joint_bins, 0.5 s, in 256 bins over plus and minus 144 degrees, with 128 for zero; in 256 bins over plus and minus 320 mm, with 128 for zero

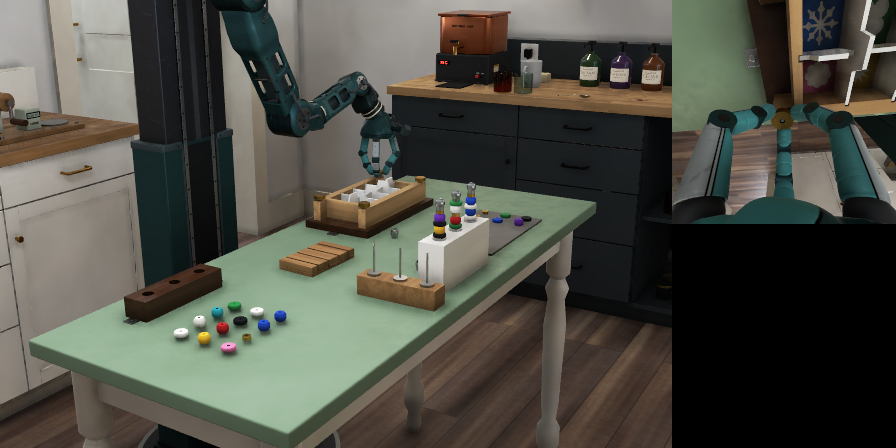R joints -89 21 85 -22 -73 -147, 125 474 82, 0 -1 -100, -56 -83 1, 22, tips 0 -20 152, 15 9 151, -17 10 152. Torso joints 762. Base. Camera 1353 -1413 644, -56 77 -30, 81 58 -2

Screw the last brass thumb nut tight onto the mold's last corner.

126 140 107 114 102 180 10 128 126 129 130 129 129 125 129 129 128 128 128 128
